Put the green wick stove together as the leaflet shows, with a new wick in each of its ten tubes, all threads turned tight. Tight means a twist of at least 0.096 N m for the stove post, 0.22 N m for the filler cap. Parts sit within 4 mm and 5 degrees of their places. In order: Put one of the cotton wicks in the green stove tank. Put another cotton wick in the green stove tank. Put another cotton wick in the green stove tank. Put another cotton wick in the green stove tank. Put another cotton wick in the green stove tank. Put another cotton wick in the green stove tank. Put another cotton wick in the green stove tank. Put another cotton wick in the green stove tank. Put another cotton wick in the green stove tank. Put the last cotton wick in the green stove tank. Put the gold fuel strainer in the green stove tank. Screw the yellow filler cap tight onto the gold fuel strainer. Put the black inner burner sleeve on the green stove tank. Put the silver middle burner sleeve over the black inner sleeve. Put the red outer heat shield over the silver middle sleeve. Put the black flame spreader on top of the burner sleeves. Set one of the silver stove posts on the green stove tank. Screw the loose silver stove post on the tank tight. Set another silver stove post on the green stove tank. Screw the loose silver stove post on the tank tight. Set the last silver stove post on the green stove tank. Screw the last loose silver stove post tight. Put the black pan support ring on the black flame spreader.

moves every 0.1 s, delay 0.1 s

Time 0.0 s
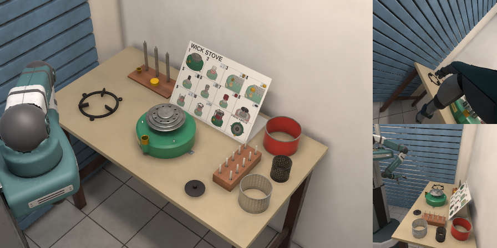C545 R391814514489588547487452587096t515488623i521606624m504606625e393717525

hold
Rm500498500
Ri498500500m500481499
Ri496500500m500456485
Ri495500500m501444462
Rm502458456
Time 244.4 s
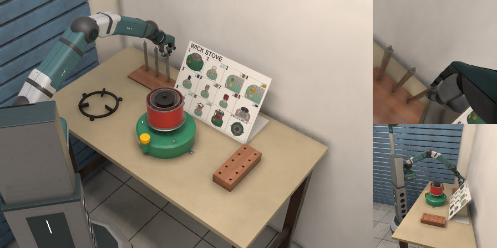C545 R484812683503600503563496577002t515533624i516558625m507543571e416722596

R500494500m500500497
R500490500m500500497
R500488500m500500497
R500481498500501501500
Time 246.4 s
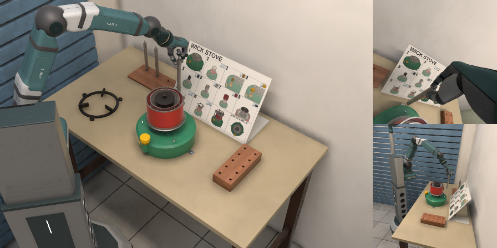C545 R499773615503600502588496548003t516533624i516559626m507545563e401689557

R504540486499502500500
R503542494
R501532498
R500518499
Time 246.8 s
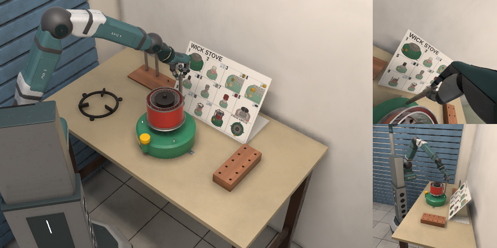C545 R500788611503600501589497546003t516533624i516559626m507545563e407692559

R500507499
hold
R500500500
hold
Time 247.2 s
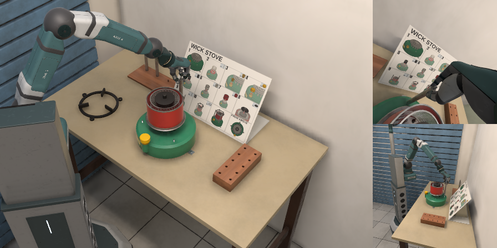C545 R500790611503600501589496546003t516533624i516559626m507545563e407692559

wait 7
R500500500
R501502500
R502503500
R502504501
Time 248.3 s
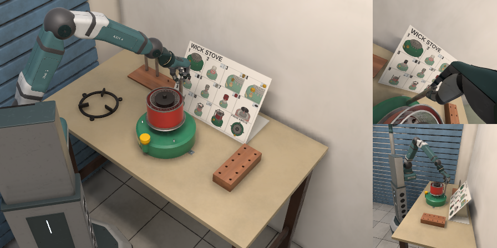C545 R500791611503600501589496546003t516533624i516559626m507545563e408693559

R501504501
R500504500
R500503499
R499503499
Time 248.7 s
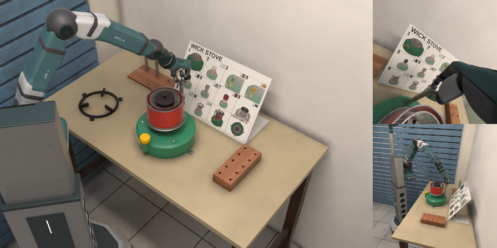C545 R500793611503600501589496546003t516533624i516559626m507545563e409693560

R499504500
R498504500
R499504499
R499503499
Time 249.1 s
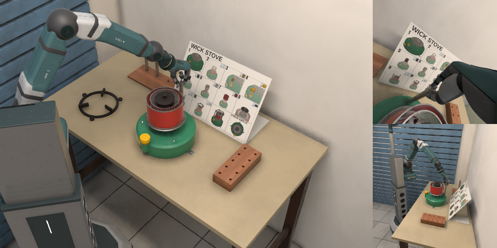C545 R500794611503600501589496546003t516533624i516559626m507545563e409694560

R500502500
R500502500t501515495i503485494
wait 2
Rt501506498i501494498m500500501
Rt500496500i499504500m500500502
Rt498495500i500504500m500500503
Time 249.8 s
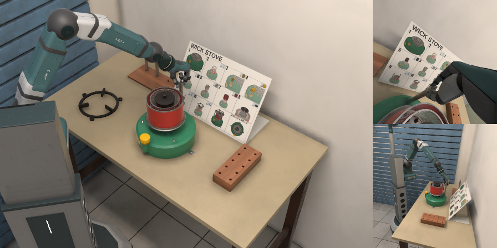C545 R500795611504600501589496546004t516533624i516559625m507545564e409694560

Rt494497500i504503500m500500503
Rt490501500i509499500
Rt489505500i511496500m500500502
Rt493506500i508494500
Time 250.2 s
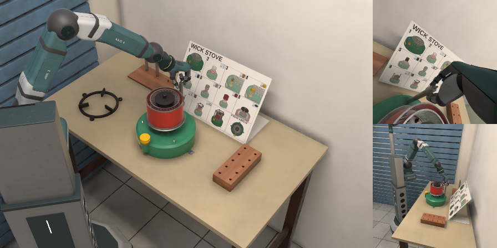C545 R500795611503600501589496546008t508530624i522562625m507545567e410694560

Rt499508500i501492499m500500502
Rt507511499i496489498
Rt510513498i494487496
Rt510508499i495491497
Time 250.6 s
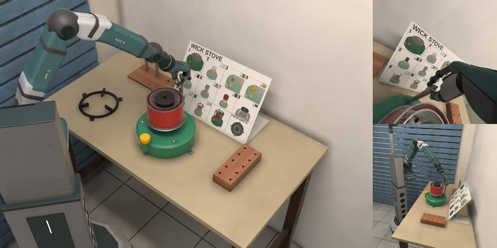C545 R500795611503600501589496546000t506537624i526554625m507545569e410694560

Rt510508498
Rt511508498i496491496m500500501
Rt511509497i496491496
Rt511510496
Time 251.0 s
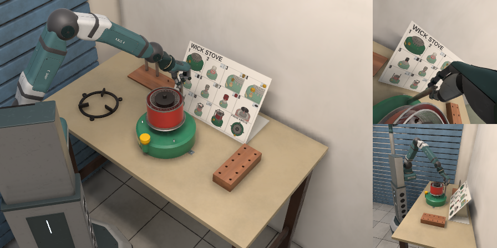C545 R500795611503600501589496546000t507536625i523556626m507545569e410694560

Rt511511496i496489495
Rt511512496
Ri498488495
hold
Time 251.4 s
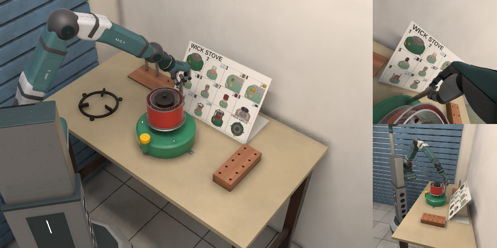C545 R500795611503600501589496546002t513533625i518558626m507545570e410694560

Rt503499500i498501500
Rt502496500i498504500
Rt501496500i498504500
Rt497497499i502503499
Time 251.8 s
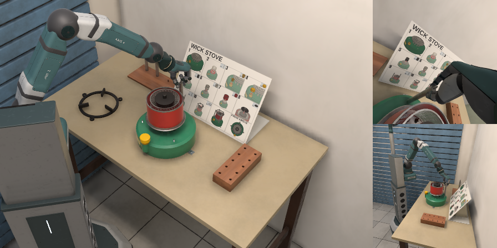C545 R500795611503600501589496546006t516531625i516561626m507545570e410694560

Rt492500500i508500500
Rt488504500i512497500
Rt489506500i511495500
Rt495508499i504493499
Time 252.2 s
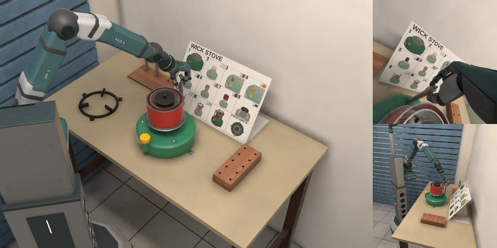C545 R500795611503600501589496546005t505532625i527560626m507545570e410694560

Rt504510499i498490498
Rt509512498i493487496
Rt511508499i494490497
Rt511507499
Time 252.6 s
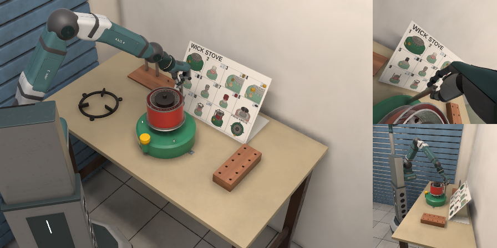C545 R500795611503600501589496546000t505538624i525554625m507545570e410694560

Rt511508498i497491497
Rt511509497i497491496
Rt510510496i496490495
Rt510511496i496489495
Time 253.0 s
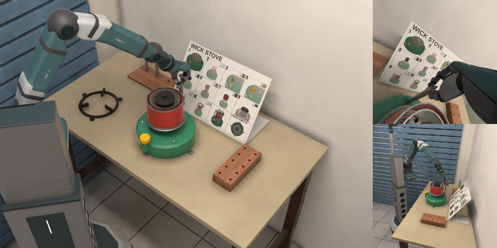C545 R500795611503600501589496546001t510535625i522557626m507545570e410694560

Rt509512496i496489496
Rt509513496
hold
Rt503500500i498500500
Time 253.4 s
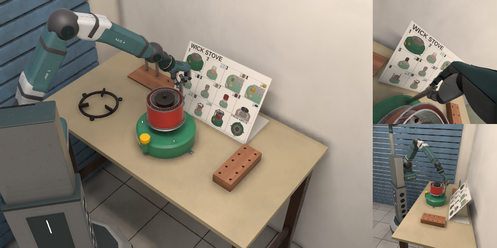C545 R500795611503600501589496546003t514534625i517559626m507545570e410694560

Rt502497500i499503500
Rt502495499i499504499
Rt499497499i501503499
Rt494499500i506501500
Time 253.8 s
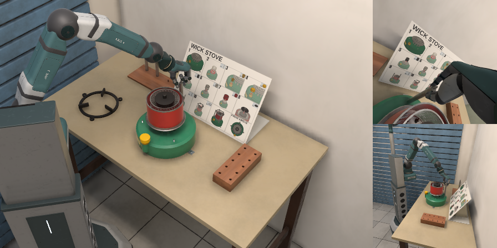C545 R500795611503600501589496546007t517530624i516561626m507545570e410694560

Rt489502500i510498500
Rt488505500i511495500
Rt493507500i507494500
Rt500509500i500492499
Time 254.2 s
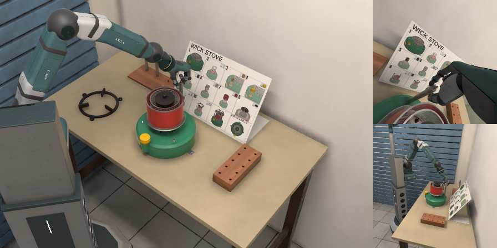C545 R500795611503600501589496546005t505532624i527559626m507545570e410694560

Rt507512499i495488497
Rt510512498i494487496
Rt511508499i496491497
Rt511508498i496492497
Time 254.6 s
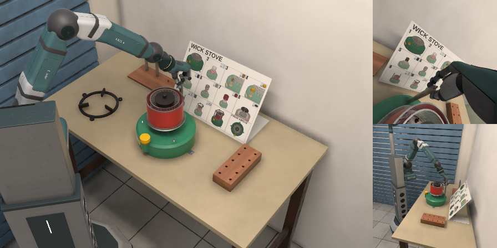C545 R500795611503600501589496546000t506538625i525554626m507545570e410694560

Ri496491496
Rt510509497i495491496
Rt510510496
Rt511512495i496489495
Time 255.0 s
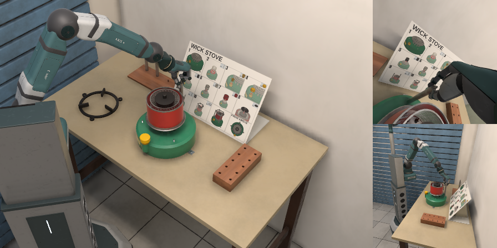C545 R500795611503600501589496546001t509535625i522556626m507545570e410694560

Ri497488495
hold
hold
Rt503499500i499502500
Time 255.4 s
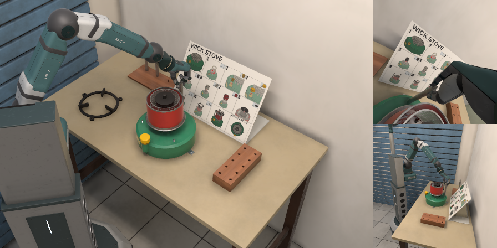C545 R500795611503600501589496546003t514533624i516558626m507545570e410694560

Rt502496500i499505500
R499500500
Rt496497500i503503500
Rt491501500i509499500
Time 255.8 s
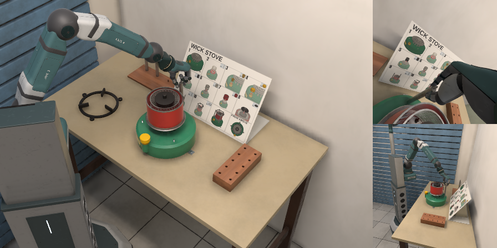C545 R500795611503600501589496546009t516529625i516563626m507545570e410694560

Rt487504500i512496500
Rt490507499i509494499
Rt497508499i503492499
Rt505511499i497489498
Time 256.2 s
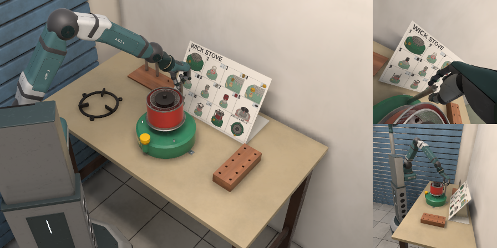C545 R500795611503600501589496546002t504534624i527558625m507545570e409694560

Rt510512498i494487496
Rt511508499i495491497
hold
Rt511508498i496492496
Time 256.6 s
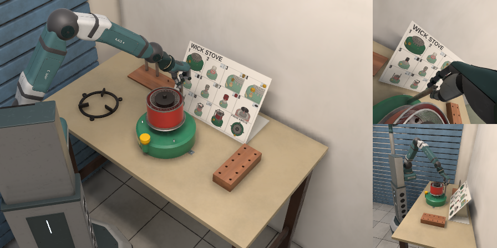C545 R500795611503600501589496546000t506537624i525554626m507545570e409694560

Ri496491496
Rt511510497i496490496
Rt511511496i496489495
Ri496489495
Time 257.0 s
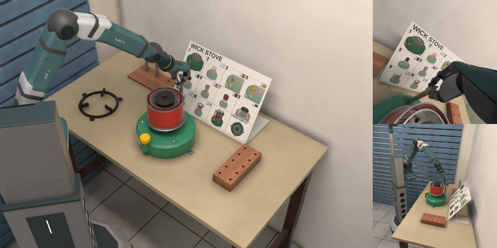C545 R500795611503600501589496546000t509535625i522557626m507545570e409694560

Ri497488495
Rt509513495
Rt504499500i498500500
Rt503496500i499503500
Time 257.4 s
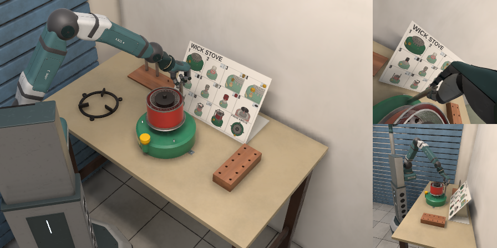C545 R500795611503600501589496546003t515533624i516559626m507545570e410694560

Rt502496500i499504500
Rt498497499i502503499
Rt492499500i506501500
Rt488503500i511497500
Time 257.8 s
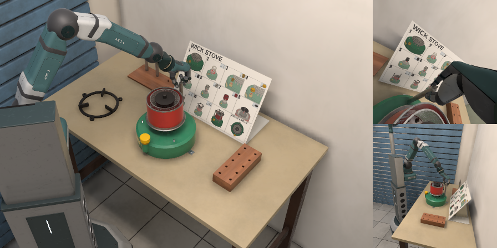C545 R500795611503600501589496546009t514529624i518563625m507545570e410694560

Rt488506500i511495500
Rt494507499i506493499
Rt503510499i499491498
Rt509512499i494488497
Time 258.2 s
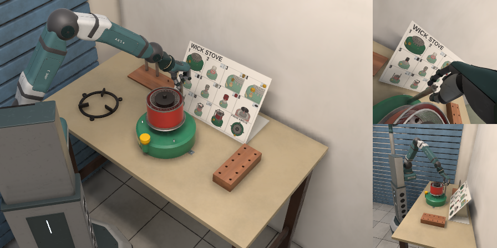C545 R500795611503600501589496546001t503535624i528557625m507545570e409694560

Rt510512498i494488496
Rt511507499i496491497
hold
Rt511508498i496491497
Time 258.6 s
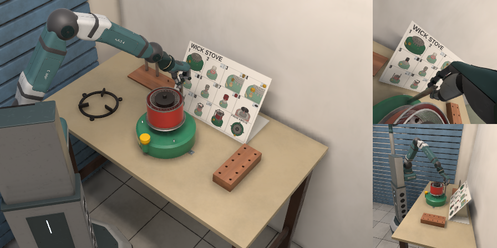C545 R500795611503600501589496546000t507537625i525555626m507545570e409694560

Rt511509497i495491496
Rt511510496i495490495
Ri496489495
Rt509513495
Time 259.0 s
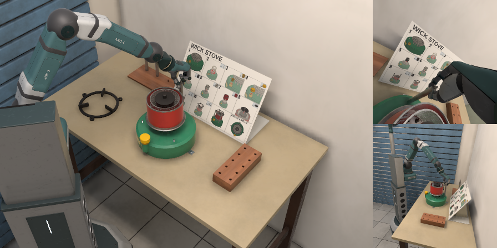C545 R500795611503600501589496546001t511534625i520558626m507545570e409694560

Rt509513496
Ri500487496
Rt503498500i498502500
Rt502495500i498505500
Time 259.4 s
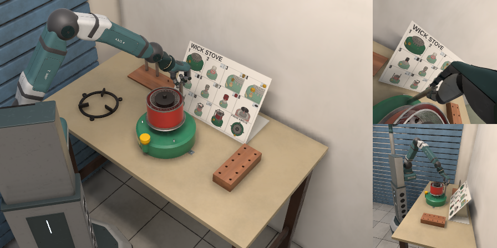C545 R500795611503600501589496546003t515533625i516559626m507545570e409694560

Rt500495500i500504500
Rt495497500i505502500
Rt490502500i510498500
Rt487505500i511495500
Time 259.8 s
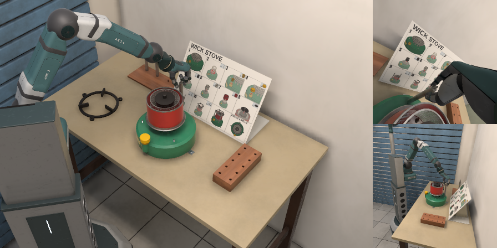C545 R500795611503600501589496546010t514529625i518563626m507545570e410694560

Rt491507499i508494499
Rt499509499i501492498
Rt507511498i496489497
Rt510512498i494487496
